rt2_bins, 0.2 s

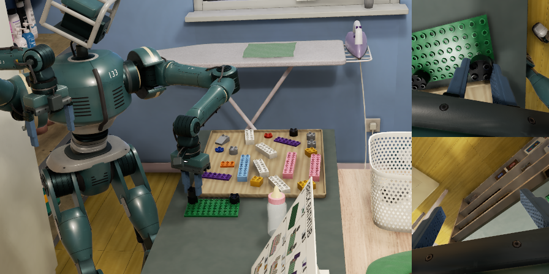R 433 -250 325, 1 0 -100, -35 94 -1, 110. L 500 117 59, 0 1 -100, -90 -43 0, 30. Base. Camera 1961 -648 945, -80 45 -40, 52 85 -7

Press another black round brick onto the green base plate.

0 128 128 128 128 128 128 0 143 112 123 127 128 151 213 128 128 128
